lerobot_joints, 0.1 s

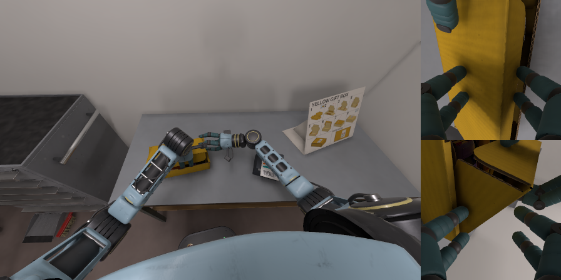R joints 9 26 -20 90 95 -54 -94, 506 -72 117, 34 89 -30, -18 38 91, 52, tips 18 -34 131, 19 35 131, -19 36 131, -19 -36 131. L joints 26 7 -47 104 8 -102 50, 462 23 110, 36 0 -93, -93 -1 -36, 57, tips 18 37 131, 19 -36 131, -19 -36 131, -19 37 131. Torso joints 763. Base. Head -12 53. Camera 121 -16 655, 59 -13 -80, -21 -98 0
{"right_j1.pos": 9.4, "right_j2.pos": 25.9, "right_j3.pos": -19.8, "right_j4.pos": 89.8, "right_j5.pos": 95.0, "right_j6.pos": -53.5, "right_j7.pos": -94.0, "right_grip.pos": 47, "right_thumb_x.pos": 18.3, "right_thumb_y.pos": -33.8, "right_thumb_z.pos": 131.3, "right_index_x.pos": 18.6, "right_index_y.pos": 34.8, "right_index_z.pos": 130.5, "right_middle_x.pos": -18.6, "right_middle_y.pos": 36.0, "right_middle_z.pos": 131.5, "right_ring_x.pos": -18.6, "right_ring_y.pos": -36.3, "right_ring_z.pos": 130.6, "left_j1.pos": 25.7, "left_j2.pos": 7.0, "left_j3.pos": -47.3, "left_j4.pos": 103.6, "left_j5.pos": 8.4, "left_j6.pos": -101.8, "left_j7.pos": 49.5, "left_grip.pos": 51, "left_thumb_x.pos": 18.5, "left_thumb_y.pos": 36.9, "left_thumb_z.pos": 131.2, "left_index_x.pos": 18.6, "left_index_y.pos": -36.2, "left_index_z.pos": 130.9, "left_middle_x.pos": -18.6, "left_middle_y.pos": -36.3, "left_middle_z.pos": 131.2, "left_ring_x.pos": -18.6, "left_ring_y.pos": 37.3, "left_ring_z.pos": 131.0, "t1.pos": 762.5, "forward.pos": 0.0, "left.pos": 0.0, "turn_left.pos": 0.0, "pan.pos": -12.2, "tilt.pos": 53.1}

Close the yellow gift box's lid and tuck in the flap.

{"right_j1.pos": 9.4, "right_j2.pos": 25.4, "right_j3.pos": -20.0, "right_j4.pos": 88.5, "right_j5.pos": 95.0, "right_j6.pos": -53.7, "right_j7.pos": -94.8, "right_grip.pos": 70, "right_thumb_x.pos": 19.3, "right_thumb_y.pos": -58.9, "right_thumb_z.pos": 129.3, "right_index_x.pos": 18.6, "right_index_y.pos": 34.8, "right_index_z.pos": 130.6, "right_middle_x.pos": -18.6, "right_middle_y.pos": 36.0, "right_middle_z.pos": 131.5, "right_ring_x.pos": -18.6, "right_ring_y.pos": -36.1, "right_ring_z.pos": 130.4, "left_j1.pos": 27.0, "left_j2.pos": 5.0, "left_j3.pos": -44.8, "left_j4.pos": 98.7, "left_j5.pos": 12.8, "left_j6.pos": -104.2, "left_j7.pos": 47.5, "left_grip.pos": 49, "left_thumb_x.pos": 19.3, "left_thumb_y.pos": 35.0, "left_thumb_z.pos": 131.2, "left_index_x.pos": 18.6, "left_index_y.pos": -36.4, "left_index_z.pos": 131.0, "left_middle_x.pos": -18.6, "left_middle_y.pos": -36.2, "left_middle_z.pos": 131.2, "left_ring_x.pos": -18.6, "left_ring_y.pos": 35.4, "left_ring_z.pos": 131.0, "t1.pos": 761.7, "forward.pos": 0.1, "left.pos": 0.0, "turn_left.pos": 0.0, "pan.pos": -12.3, "tilt.pos": 53.1}
